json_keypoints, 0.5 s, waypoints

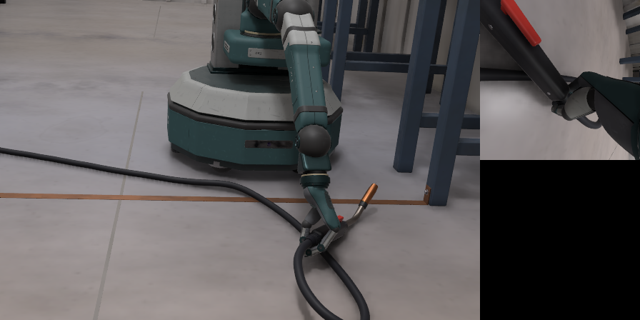R 752 -5 35, 10 -50 -86, 66 68 -32, 0, tips 16 43 123, 21 53 125, 4 48 124. Base. Camera 1890 -353 652, -93 16 -33, 14 99 6
{"arm": {"points": [739.7, 55.5, 138.5, 745.1, -11.5, 38.6, 758.2, 2.1, 32.2], "thumb": [15.7, 42.9, 123.1], "index": [20.8, 53.4, 124.5], "middle": [3.9, 48.0, 124.3]}, "base": [0.0, 0.0, 0.000]}

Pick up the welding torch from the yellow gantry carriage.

{"arm": {"points": [713.8, 57.1, 163.6, 746.1, -7.9, 67.5, 760.8, 5.5, 65.5], "thumb": [16.5, 53.9, 119.0], "index": [20.2, 45.4, 121.6], "middle": [4.9, 44.1, 122.3]}}
